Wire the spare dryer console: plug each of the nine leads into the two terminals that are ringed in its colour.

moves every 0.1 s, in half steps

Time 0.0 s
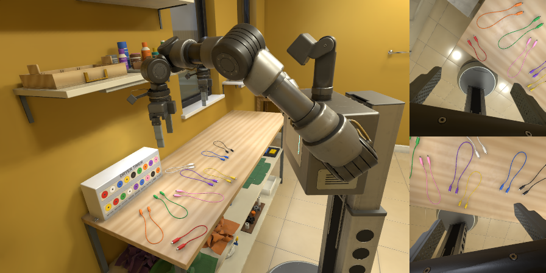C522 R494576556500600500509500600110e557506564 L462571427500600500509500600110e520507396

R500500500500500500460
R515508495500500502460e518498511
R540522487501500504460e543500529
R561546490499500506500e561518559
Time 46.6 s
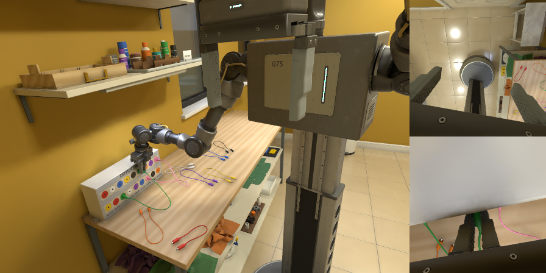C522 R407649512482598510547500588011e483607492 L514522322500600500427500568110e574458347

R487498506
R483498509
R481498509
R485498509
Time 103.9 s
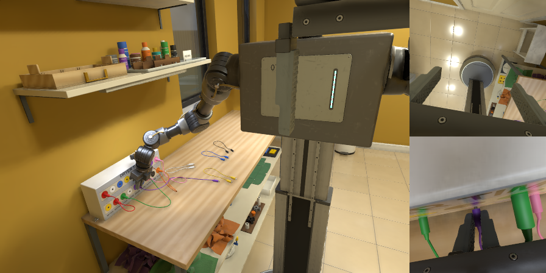C522 R400665503464591519547500588011e482587518 L532522295500600500414500552110e585458333

hold
R490498504
R496498501
R502498498
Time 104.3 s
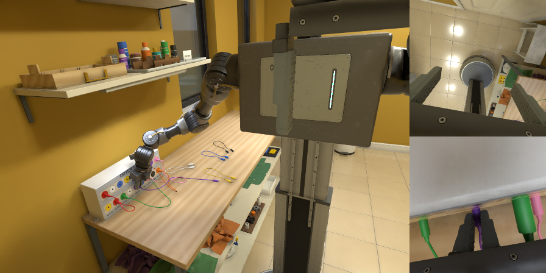C522 R400665503463591520547500588011e482587518 L532522295500600500414500552110e585458333

R507498495
hold
hold
hold
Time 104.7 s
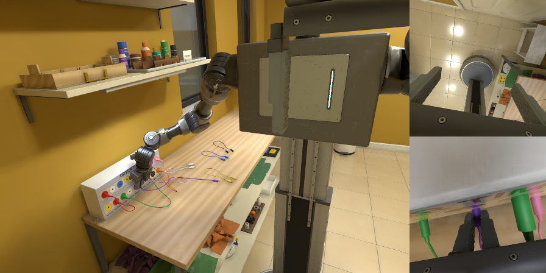C522 R400666503462590520548500588011e484587518 L531521296500600500414500552110e584458333

R502496498500500500500
hold
hold
hold
R502498500
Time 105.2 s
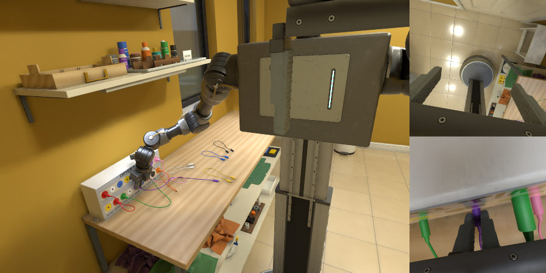C522 R400666503462590520548500588011e483587518 L531521296500600500414500552110e584458333

hold
hold
hold
R500500500
hold
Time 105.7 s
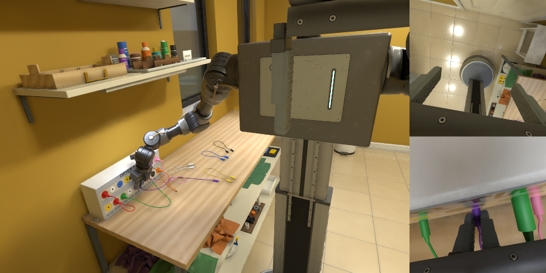C522 R400666503462590520548500588011e483587518 L531521295500600500414500552110e585458333

hold
hold
hold
R500500500500500500516
hold
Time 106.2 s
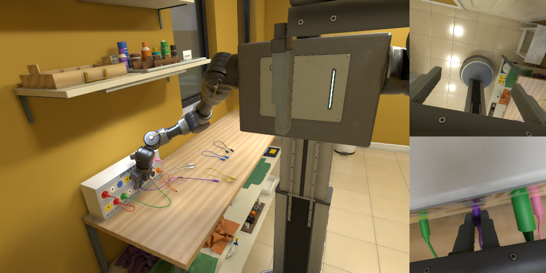C522 R400666503462590520548500588015e483587518 L531522295500600500414500552110e585458333

hold
hold
R508486497
R520460488
